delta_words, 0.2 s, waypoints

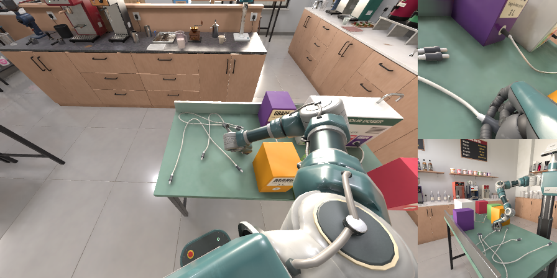R 179 685 442, -6 98 16, 94 1 33, 3, tips 18 35 106, 18 60 107, 6 45 62, -10 43 56, -22 41 51. Base. Camera 686, 0 80 61, 100 0 0

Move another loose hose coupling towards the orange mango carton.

R right 0 tipaway 0 open 1t500499500i500501500m500500500r500500500l501500500 B500500500
